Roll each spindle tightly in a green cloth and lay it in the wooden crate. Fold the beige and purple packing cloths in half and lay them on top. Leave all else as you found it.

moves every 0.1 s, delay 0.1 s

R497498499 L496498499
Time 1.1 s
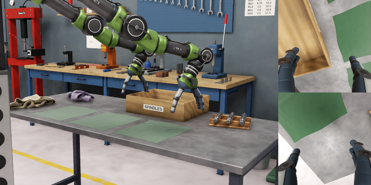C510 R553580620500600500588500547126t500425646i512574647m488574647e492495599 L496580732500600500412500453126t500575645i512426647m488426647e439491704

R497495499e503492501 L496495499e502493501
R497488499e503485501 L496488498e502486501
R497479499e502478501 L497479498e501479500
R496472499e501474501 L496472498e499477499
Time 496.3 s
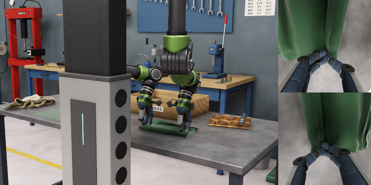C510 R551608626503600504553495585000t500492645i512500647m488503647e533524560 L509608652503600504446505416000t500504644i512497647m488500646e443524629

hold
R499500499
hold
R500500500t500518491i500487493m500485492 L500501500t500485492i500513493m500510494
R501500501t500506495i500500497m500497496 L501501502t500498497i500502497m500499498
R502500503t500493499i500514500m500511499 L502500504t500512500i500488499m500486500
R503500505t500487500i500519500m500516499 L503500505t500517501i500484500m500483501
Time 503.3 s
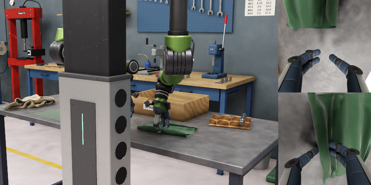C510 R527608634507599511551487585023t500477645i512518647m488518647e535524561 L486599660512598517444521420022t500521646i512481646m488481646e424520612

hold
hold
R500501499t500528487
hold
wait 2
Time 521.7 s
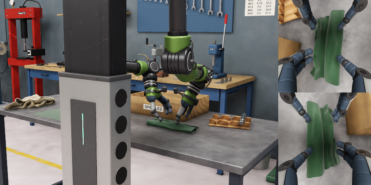C510 R551599651479588543555474580062t500459646i512539647m488539647e535525565 L532599664548588496445526420062t500541645i512461646m488461647e447525631

R493511490495500504500 L494510491494500504500m500499500
R496516494494500505500 L496515494494500504500
R499518498493500505500 L498517498494500504500
R499518499494500504500 L499518499494500504500
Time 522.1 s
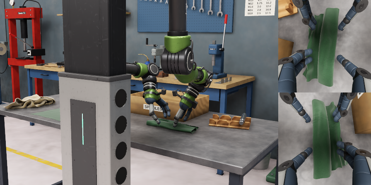C510 R549602647475589538556481581063t500459646i512539647m488539647e536524566 L530602661545589490444519419063t500541645i512460646m488460646e447525631

R499514499 L499515500
R499510499 L499511499
R499506499 L499506498
hold
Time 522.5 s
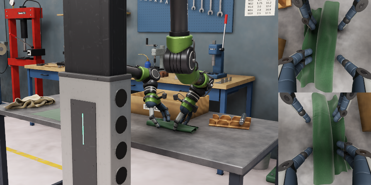C510 R549607648472590534556486582063t500459646i512539647m488539647e538524570 L529607661542590486444514418063t500541645i512460646m488460646e451524634

hold
hold
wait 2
R500500500t500504500i500496500m500496500 L500500501t500496500i500504500m500504500
R501500501t500512500i500488500m500488500 L501500502t500488500i500512500m500512500
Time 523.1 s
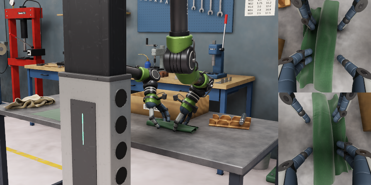C510 R549607647472590534556486582063t500459646i512539647m488539647e538524571 L529608660542590486444514418063t500541645i512460646m488460646e451524634

R502500502 L501500503t500488500m500512500
R502500503t500512500i500487500m500487500 L502500503t500488500i500512500m500512500
R502500503t500507499i500494499m500494499 L502500503t500494499i500504499m500504499
R502500503t500519494i500485496m500485496 Lt500482495i500514497m500514497
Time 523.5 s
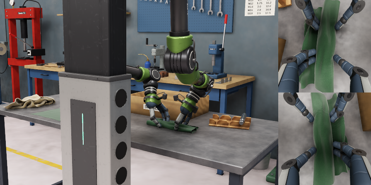C510 R549608648472590534556486582040t500470646i512528647m488528647e538524571 L530608661542590486444514418041t500530646i512471647m488472647e452524635

R502499503t500529488i500477492m500477492 L501499502t500472488i500522493m500522493
Rt500527488i500478492m500477492 L501499502t500471487i500524492m500524492
R501499501t500518493i500485495m500482494 Lt500478490i500518494m500521493
R500500500t500512496i500491497m500487496 Lt500482493i500515495m500517494
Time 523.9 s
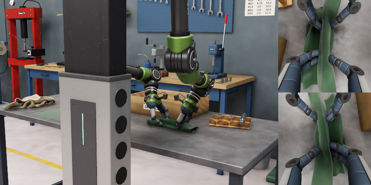C510 R550608649472590535556486582019t500483642i512517644m488521646e539524572 L531608662542590486444514418021t500518642i512481644m488478645e453524635

Rt500506499i500495499m500492498 Lt500487496i500511497m500514496
Rt500500501i500501501m500497500 Lt500493499i500506499m500510498
Rt500496502i500503501m500499500 Lt500498501i500502501m500506499
Ri500503502 Lt500499501i500501501m500505499
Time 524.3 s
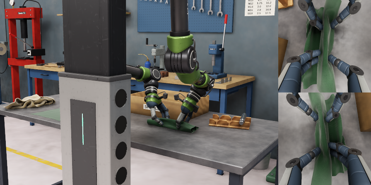C510 R550607649472590535556486582019t500482643i512517645m488520646e539524573 L531607662542590486444514418019t500517642i512482644m488479646e453524635

Rm500499500 Lt500504502i500497502m500501500
Rt500498501i500502501m500500501 Lm500500501
hold
Lm500501500
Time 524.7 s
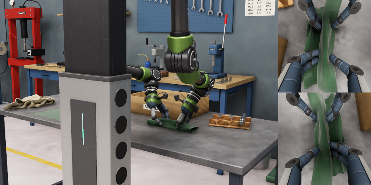C510 R551608650473590535556486581025t500479645i512520647m488521646e539524573 L531608663542590486444514418024t500521645i512480646m488479647e453524636

hold
Rm500499499
hold
hold
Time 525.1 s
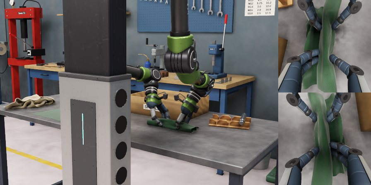C510 R550608649473590535556486581026t500478645i512521647m488522647e539524573 L531608663542590486444514418025t500521645i512479647m488479647e453524635

R498500497 L498499497
R496499495m500499500 L496499495
R492499491 L492500491
R488499487 L489500487500501500500
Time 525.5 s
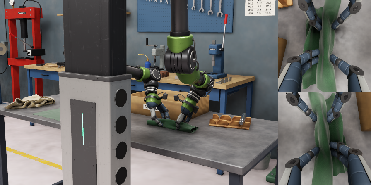C510 R550608649473590535556486581026t500478645i512521647m488522647e539524572 L530608662542590486444514418025t500521645i512479647m488479647e453524635

R484500482500501500500 L485500483
R481500479 L482499479
R479499476 L479499476500501500500
R477499474500501500500 L477500474
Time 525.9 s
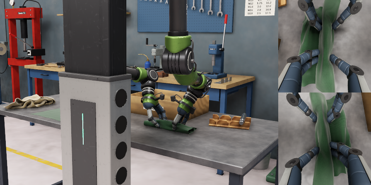C510 R545608643473590535557486581026t500478645i512521647m488522647e536524566 L526608657542590486443514419025t500521645i512479647m488479647e448524632

R476499472 L476500474500501500500
R476500472500501500500 L476500473500501500500
R476500472500501500500 L476500473500501500500
R476500472 L476500473500501500500
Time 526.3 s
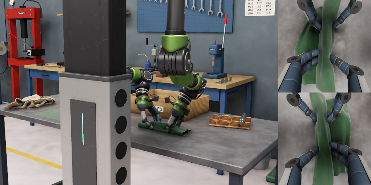C510 R538608636473590535557486581026t500478645i512521647m488522647e531524557 L519608649542590486442514419025t500521645i512479647m488479647e440524626

R476500473500501500500 L477500474
R477500474 L477499475500501500500
R478500475500501501500 L479499476
R480500476500501501500 L480499477500501500500
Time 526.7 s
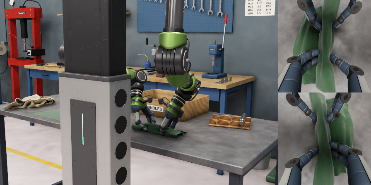C510 R531608627474590535558486580026t500478645i512521647m488522647e528523547 L512608641541590485442514420025t500521645i512479647m488478647e431523621

R482499479 L483500480
R484499482 L485500483500501500500
R488499487 L489500487
R492500490 L492500491
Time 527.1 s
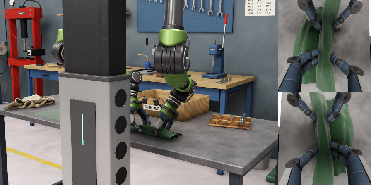C510 R524608620474590535559486579026t500478645i512521647m488522647e527521539 L505608634541590485441514421025t500521645i512479647m488478647e424521618

R496500495 L495500494
hold
hold
hold
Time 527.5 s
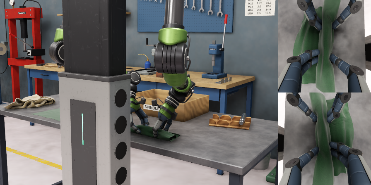C510 R523608618474590535559486579026t500478645i512521647m488522647e527520536 L504608632541590485441514421025t500521645i512479647m488478647e422520617

R500499500502501499500 L499499501501500498500
R500498500504501497500t500499500i500501500m500500499 L499498501503500497500t500501501i500499500m500500499
R499496500508500494500t500497500i500503500m500503500 L499496501507500494500t500504501i500497500m500497500
R499493499511500491500t500495500i500505500m500505500 L499493500511500492500t500505500i500495500m500495500
R498490499514500489500 L499490498514500489500
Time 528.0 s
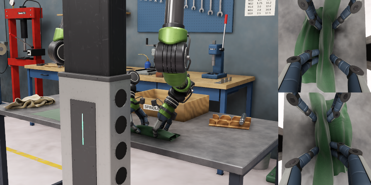C510 R523607618476589539559482578028t500477645i512522647m488522646e527519534 L504607632544589487441518421027t500523646i512478647m488478646e420520616

R498488498515500489500 L499488498515500488500
R498491499512500491500 L499490498512500491500
Lt500501500
hold
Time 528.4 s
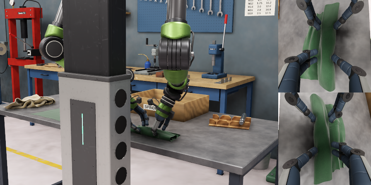C510 R523604618486584552556464574036t500473645i512526647m488526647e529516524 L504604632554584501444536426035t500527645i512474647m488474647e410516616

hold
hold
hold
hold
